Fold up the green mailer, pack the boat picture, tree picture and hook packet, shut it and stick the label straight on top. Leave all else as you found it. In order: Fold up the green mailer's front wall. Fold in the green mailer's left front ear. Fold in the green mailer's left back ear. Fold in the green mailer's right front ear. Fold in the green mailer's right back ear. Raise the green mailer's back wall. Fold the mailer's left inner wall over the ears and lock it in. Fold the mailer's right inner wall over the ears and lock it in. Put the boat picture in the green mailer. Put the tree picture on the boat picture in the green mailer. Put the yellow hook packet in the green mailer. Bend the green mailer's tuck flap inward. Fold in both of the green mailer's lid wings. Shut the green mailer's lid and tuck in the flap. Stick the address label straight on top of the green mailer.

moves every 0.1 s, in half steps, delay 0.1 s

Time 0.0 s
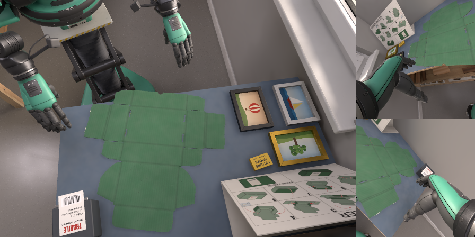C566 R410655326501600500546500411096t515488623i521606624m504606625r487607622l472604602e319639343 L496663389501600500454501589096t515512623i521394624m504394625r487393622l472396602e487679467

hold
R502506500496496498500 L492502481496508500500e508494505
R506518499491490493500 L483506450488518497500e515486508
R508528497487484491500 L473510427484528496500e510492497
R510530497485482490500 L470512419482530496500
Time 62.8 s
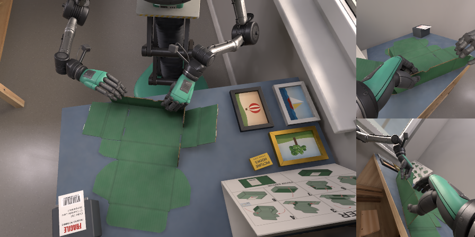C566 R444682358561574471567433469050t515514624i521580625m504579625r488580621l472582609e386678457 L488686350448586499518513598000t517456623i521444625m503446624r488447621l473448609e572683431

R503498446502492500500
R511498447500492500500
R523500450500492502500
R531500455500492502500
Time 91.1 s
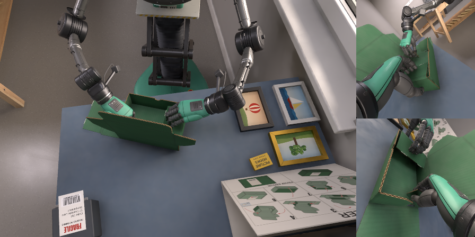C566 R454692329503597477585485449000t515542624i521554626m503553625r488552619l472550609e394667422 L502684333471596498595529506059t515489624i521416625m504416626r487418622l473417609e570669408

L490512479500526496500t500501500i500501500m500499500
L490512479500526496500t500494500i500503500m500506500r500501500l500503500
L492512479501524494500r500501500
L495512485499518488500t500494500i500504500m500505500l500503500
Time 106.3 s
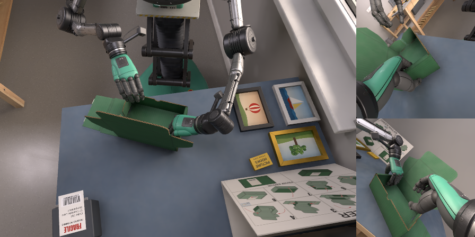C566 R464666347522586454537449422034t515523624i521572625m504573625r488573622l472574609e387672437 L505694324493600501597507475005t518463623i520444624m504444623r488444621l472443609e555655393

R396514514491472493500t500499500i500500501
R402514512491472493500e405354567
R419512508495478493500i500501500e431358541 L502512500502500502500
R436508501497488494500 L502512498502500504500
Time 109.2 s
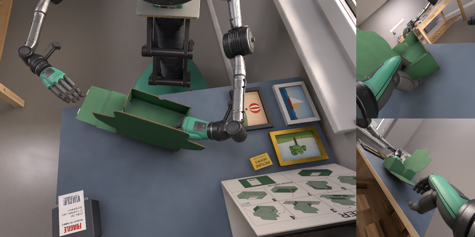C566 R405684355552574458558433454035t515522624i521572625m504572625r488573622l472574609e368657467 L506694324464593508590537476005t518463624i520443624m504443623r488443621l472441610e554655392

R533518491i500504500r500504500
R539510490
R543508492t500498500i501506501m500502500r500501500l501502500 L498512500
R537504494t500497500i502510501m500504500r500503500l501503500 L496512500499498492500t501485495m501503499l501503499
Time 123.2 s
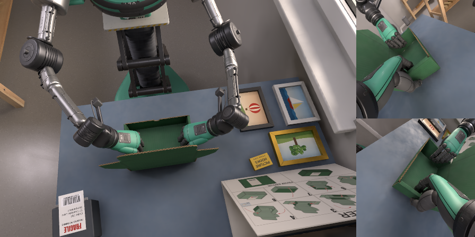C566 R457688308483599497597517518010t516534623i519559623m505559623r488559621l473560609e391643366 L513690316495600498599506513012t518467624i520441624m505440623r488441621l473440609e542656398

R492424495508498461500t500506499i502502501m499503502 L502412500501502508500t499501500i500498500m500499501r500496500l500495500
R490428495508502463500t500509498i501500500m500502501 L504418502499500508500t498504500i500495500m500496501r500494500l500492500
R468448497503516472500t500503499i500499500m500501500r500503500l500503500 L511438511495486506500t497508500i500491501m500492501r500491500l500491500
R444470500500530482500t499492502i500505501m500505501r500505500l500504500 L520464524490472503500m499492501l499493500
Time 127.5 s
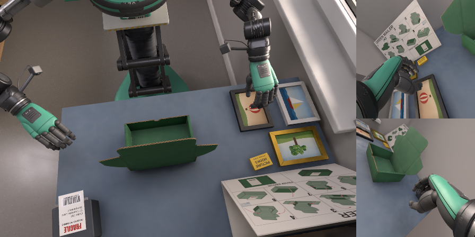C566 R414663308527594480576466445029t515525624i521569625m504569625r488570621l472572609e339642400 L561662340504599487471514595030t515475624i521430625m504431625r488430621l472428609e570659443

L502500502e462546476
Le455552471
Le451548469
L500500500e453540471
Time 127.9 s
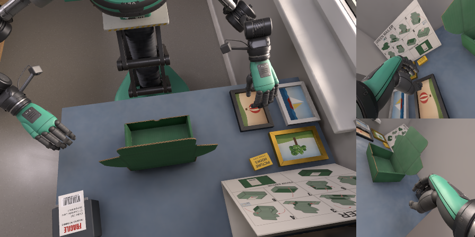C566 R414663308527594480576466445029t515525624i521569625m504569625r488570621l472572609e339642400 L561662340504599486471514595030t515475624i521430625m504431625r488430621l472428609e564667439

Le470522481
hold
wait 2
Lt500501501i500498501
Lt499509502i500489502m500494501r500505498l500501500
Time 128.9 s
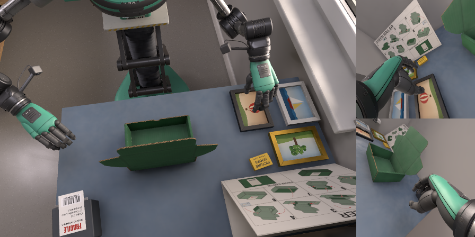C566 R414663308528594480576466445029t515525624i521569625m504569625r488570621l472572609e339642400 L561662340504599487471514595070t514495626i522408628m504413627r489451605l475445602e557672435

Lr500501479l500503476
Ll500500490
Lr500500498l501500498
L506504503500494500500t500495501i500507501m501506500r500500499l500500496
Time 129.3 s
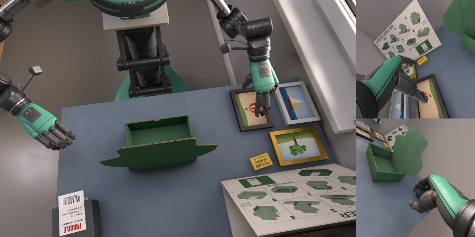C566 R414663308528594480576466445029t515525624i521569625m504569625r488570621l472572609e339642400 L561662340504599487471514595096t515512623i523395624m506394625r490460568l479461564e557672435

L517508508500482500500t500489501i500513501m501511500r500500499
L527512511500472498500t500488501i500514501m500512500
L531512511500468498500t500487500i500511500m500512500
L531514509500468498500t500488500i500511500m500512500
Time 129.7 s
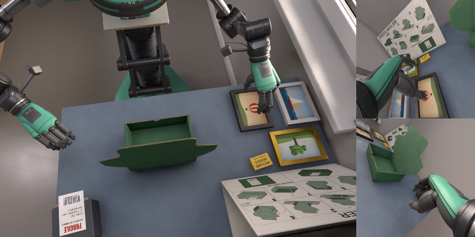C566 R414663308528594480576466445029t515525624i521569625m504569625r488570621l472572609e339642400 L564663341506599487462514591082t515502624i523407626m506404625r490460566l478461560e557673436

L531514509500468498500t500487500i500510500m500512500
L531514509500468498500t500487500i500511500m500512500
L531512511500468498500t500489500i500511500m500512500
L531514511500468498500t500490500i500505500m500510500
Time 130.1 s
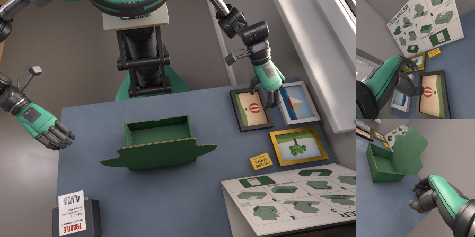C566 R414663308528594480576466445029t515525624i521569625m504569625r488570621l472572609e339642400 L571666343509599488443515581052t515487624i523420626m506419625r490460566l478461560e556674437

L531514511498468498500t500498500i500505500m500505500
L531514509500468498500t500498500m500503500
L531512509500468498500i500503499
L531512509500468496500t500491499i500505499m500505499r500500498l501499498
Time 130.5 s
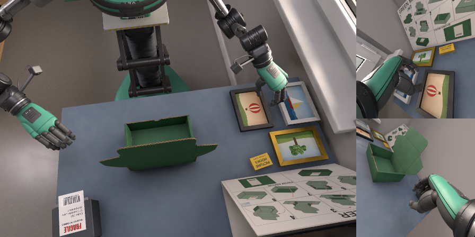C566 R414663308528594480576466445029t515525624i521569625m504569625r488570621l472572609e339642400 L577669345512599490426516566037t515480624i523428626m506428625r490460566l478461560e555675437

L529514511500468498500t500499500i500501500m500501500r501500500l501500500
L529514509500470498500t499500500i500499500m500499500r500500501
L531512509500470498500t500503500r500500501
L531514509500468498500t500501500
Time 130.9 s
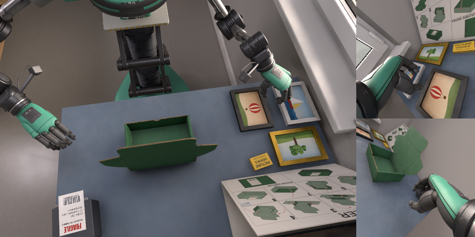C566 R414663308527594480576466445029t515525624i521569625m504569625r488570621l472572609e339642400 L584671347515599493414517548031t515476624i523430625m506430625r490460566l479461560e555675435

L531514509500468498500
L531514509500468498500
L531512509500468496500
L531512509498468498500
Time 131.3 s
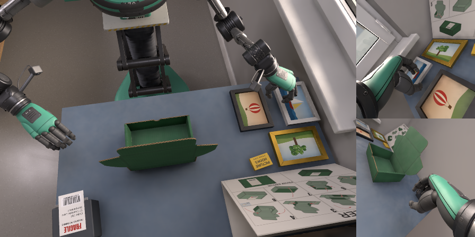C566 R414663308527594480576466445029t515525624i521569625m504569625r488570621l472572609e339642400 L590674349518598496406518528033t515477624i523429625m506429625r490460566l479461560e554675433

L531514509498468498500
L531514511500468498500
L531514509500470498500
L531514509500470498500
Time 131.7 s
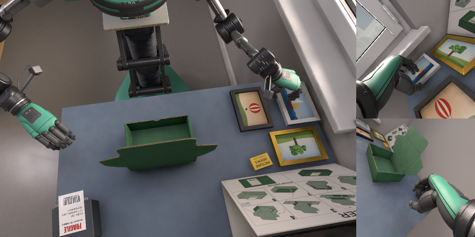C566 R414663308527594480576466445029t515525624i521569625m504569625r488570621l472572609e339642400 L597677351519598499402520506033t515477624i523429625m506429625r490460566l479461560e553674429

L531514509500468498500
L523510508500474498500
L512504503
hold
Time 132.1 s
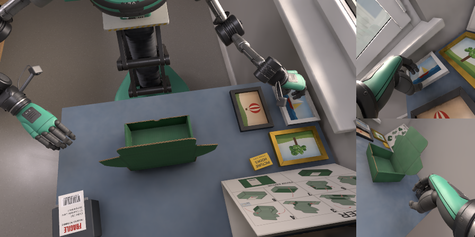C566 R414663308527594480576466445029t515525624i521569625m504569625r488570621l472572609e339642400 L603679353520598503403520486033t515477624i523429625m506429625r490460566l479461560e552673425

hold
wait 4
L502498502
hold
hold
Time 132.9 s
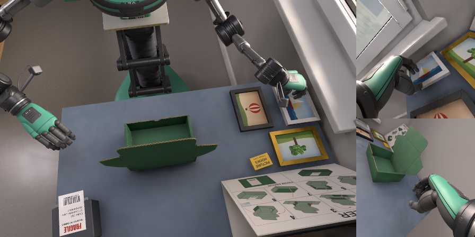C566 R414663308528594480576466445029t515525624i521569625m504569625r488570621l472572609e339642400 L603679353520598503403521485033t515477624i523429625m506429625r490460566l479461560e552673425

L500500500
hold
L502522500500498500500
L506558501
L508582501500498500500e490516517
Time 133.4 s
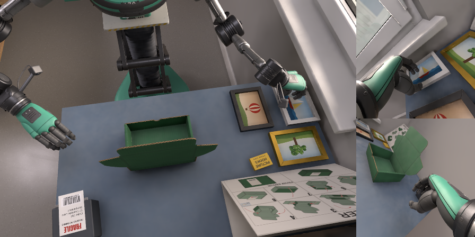C566 R414663308528594480576466445029t515525624i521569625m504569625r488570621l472572609e339642400 L604680353520598503403521484033t515477624i523429625m506429625r490460566l479461560e552673425

R500500500 L506576503500498500500e492514517
L502552502t500495500i500504500m500505500
L498528500
L498514500m500505500
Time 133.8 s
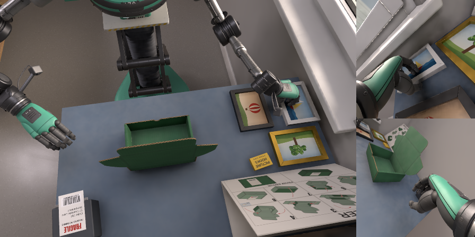C566 R414663308528594480576466445029t515525624i521569625m504569625r488570621l472572609e339642400 L605694353520598503404521483029t514475624i523431625m506431625r490460566l479461560e550676428

Lt500497500i500504500m500505500
Lt501497500m500505500
Li500504500m500505500
Lt500496500i500504500m500505500
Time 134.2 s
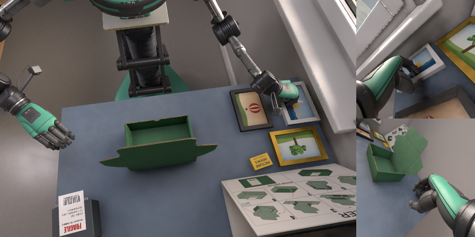C566 R414663308528594480576466445029t515525624i521569625m504569625r488570621l472572609e339642400 L604694353521598503404521483023t515473624i523435625m506435625r490460566l479461560e550676428

Lt500501500m500505500
Li500504500
Li500505500m500505500
Li500505500m500505500
Li500506500m500506500
Li500507499m499506499
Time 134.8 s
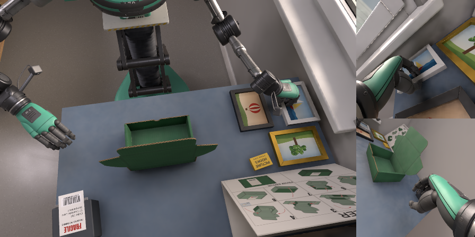C566 R414663308528594480576466445029t515525624i521569625m504569625r488570621l472572609e339642400 L605694353522598503404522483020t515473624i524439626m507438626r490460566l479461560e550676428

Li500508499m499507499
Li500509499m499507499
Lm500506500
Lt500495499i498506498m500502499
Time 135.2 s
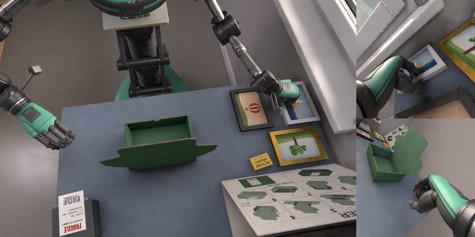C566 R414663308528594479576466445029t515525624i521569625m504569625r488570621l472572609e339642400 L605694353522598503404522483015t515473624i525443627m506443626r490460566l479461560e550676428

Lt501486497i497508496m500505497r500500498l500500498
Lt502479494i497511495m499509495r500500497
Lt503479493i497514494m499510494r500500497l501500497
Lt503479493i497515494m499511494r500500497
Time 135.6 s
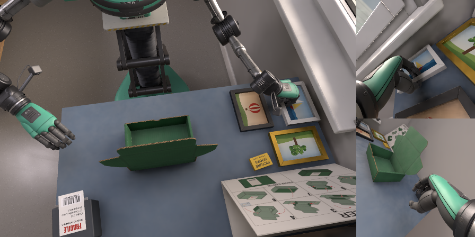C566 R414663308528594480576466445029t515525624i521569625m504569625r488570621l472572609e339642400 L605694353522598503404522483012t514470624i525443626m506444625r490460564l479461558e550676428

L498516500m500512495r500500497l501499497
Li496514495r500500497
Lr500500497l500500498
Lr500500497l500500498
hold
Lm498511494r500499498l500499498
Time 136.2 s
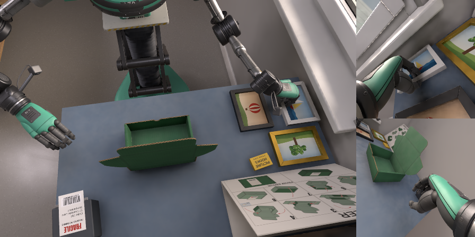C566 R414663308528594479576466445029t515525624i521569625m504569625r488570621l472572609e339642400 L605694353522598502404522483011t514470624i525445626m507444625r490460559l479460553e550676428

L498506500502500500500
L496486498504500496500
L488468495505500494500t504479493r499499499l500499499
L477452490503500494500
L461448484
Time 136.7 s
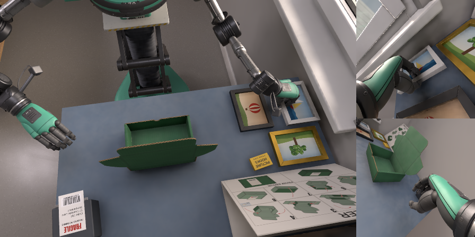C566 R414663308527594480576466445029t515525624i521569625m504569625r488570621l472572609e339642400 L604692352524597504404524483011t514470624i524445626m505444625r490459557l479459552e550675428

L450448477500500500500r500498499l500499499
L445442472500500504500
L445434470499500508500
L456442475499500508500e469490451
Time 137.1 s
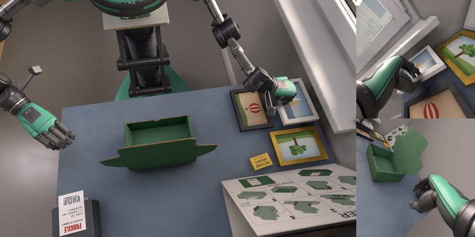C566 R414663308527594480576466445029t515525624i521569625m504569625r488570621l472572609e339642400 L597683349524597504405525483011t515470624i524445626m505444625r490458556l478458551e548673422

L477468488e471500467
L492492497500500502500
hold
hold
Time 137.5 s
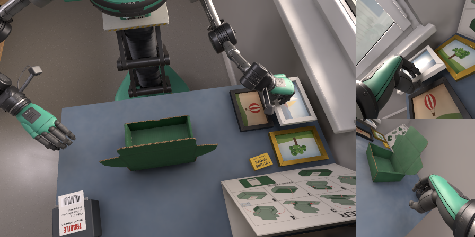C566 R414663308528594480576466445029t515525624i521569625m504569625r488570621l472572609e339642400 L589674345520598504404521483011t515470624i524444626m505444625r490457556l478458551e544672415

L484494500500516498500e485516511
L466490503498532496500e468532519
L457488504498540496500e463540526
L459488506498540496500
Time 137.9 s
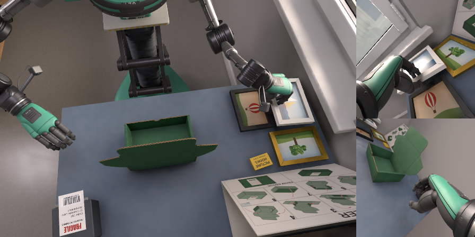C566 R414663308527594480576466445029t515525624i521569625m504569625r488570621l472572609e339642400 L586673345521598501403521493011t515470624i524444626m505444625r490457556l478458551e541675417

L459488504498540496500
L460488502498540498500
L460488502498540498500
L460488502498540498500t502479493m500512494
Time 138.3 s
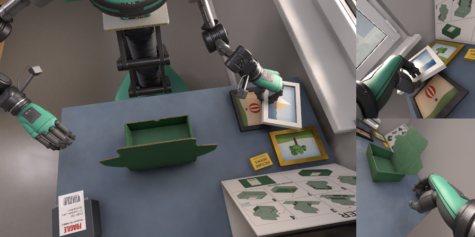C566 R414663308528594480576466445029t515525624i521569625m504569625r488570621l472572609e339642400 L578671346523597494405524520011t515470624i524444626m505444625r490457556l478458551e538681423

L457488504498540498500
L459488504498540498500
L460488502498540496500
L460488500496540496500
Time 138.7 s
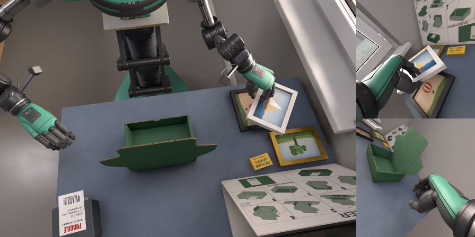C566 R414663308528594480576466445029t515525624i521569625m504569625r488570621l472572609e339642400 L570669346522597488413525543011t514470624i524445626m505444626r490457556l478458551e538684430

L456488500496540498500
L454488501498540498500
L448488499498540498500e506502521
L444490494498538498500e504500517
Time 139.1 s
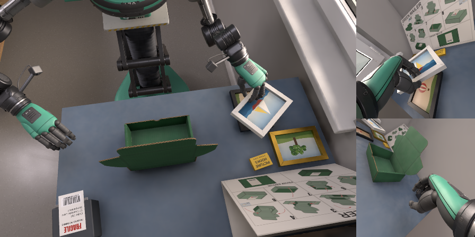C566 R414663308528594480576466445029t515525624i521569625m504569625r488570621l472572609e339642400 L560667346520596480431528567011t514470624i524445626m505444626r490457556l478458551e539685435

L437492490498538500500e509498513
L429492485498538500500e511496507
L416494479498538500500e505498494
L402496474498536500500e492500483
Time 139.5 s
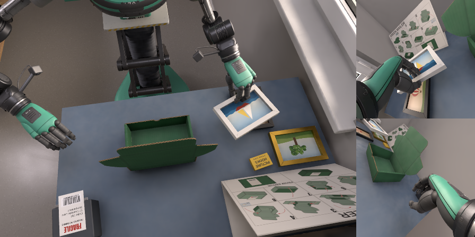C566 R414663308527594480576466445029t515525624i521569625m504569625r488570621l472572609e339642400 L550666344516596476449529581011t514470624i524445626m505444626r490457556l478458551e541685438

L394498471500536502500
L394496471500534502500
L395498469500530502500
L395498469500526502500
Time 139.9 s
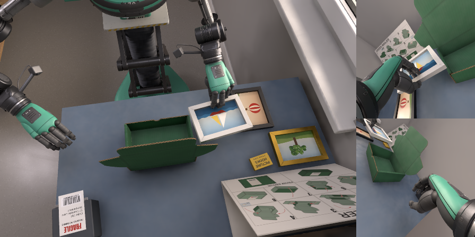C566 R414663308527594480576466445029t515525624i521569625m504569625r488570621l472572609e339642400 L530666339509596473471529591011t514470624i524445626m505444626r490457556l478458551e538685433

L393500469504518502500
L392502471506510503500
L390502471506504503500
L390502471506502503500e470478439
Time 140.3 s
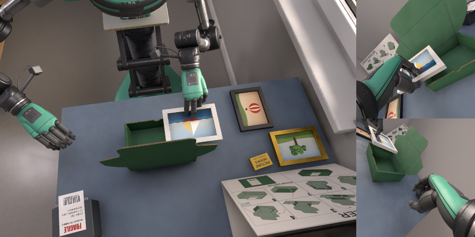C566 R414663308527594480576466445029t515525624i521569625m504569625r488570621l472572609e339642400 L509666333505596474485526595011t514470624i524445626m505444626r490457556l478458551e531684423

L390500471506500503500e493460431
L400502472506500501500e503452432
L436500481e500466456
hold
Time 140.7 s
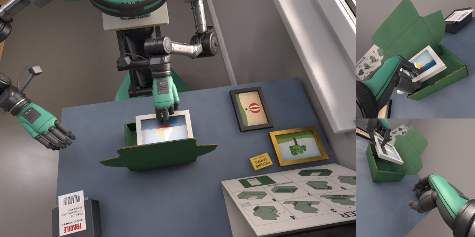C566 R414663308527594480576466445029t515525624i521569625m504569625r488570621l472572609e339642400 L485667327504598479485521597011t514470624i524445626m505444626r490457556l478458551e526677410

L498498502
hold
hold
L499520492510498503500e505492492
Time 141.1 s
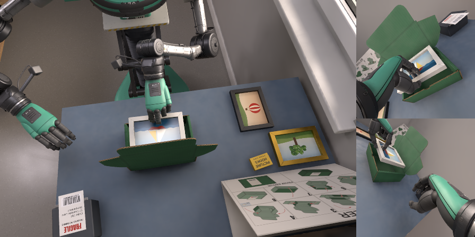C566 R414663308527594480576466445029t515525624i521569625m504569625r488570621l472572609e339642400 L481667326504598480486521597011t514470624i524445626m505444626r490457556l478458551e526676408

L500542484520494504500e506484484
L502556482522494504500e503490488
L501556488518498504500e498500500
L501556494514500503500t504479493i497512495m500513492e497508508
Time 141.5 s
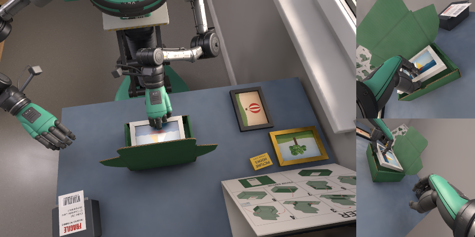C566 R414663308528594480576466445029t515525624i521569625m504569625r488570621l472572609e339642400 L481673324502599488483512598011t514470624i524445626m505444626r490457556l478458551e527674406

L500552496512500503500e497506506
L500548496516500504500e503496494
L501540494522500504500e506482482
L501532494522502504500e506478479
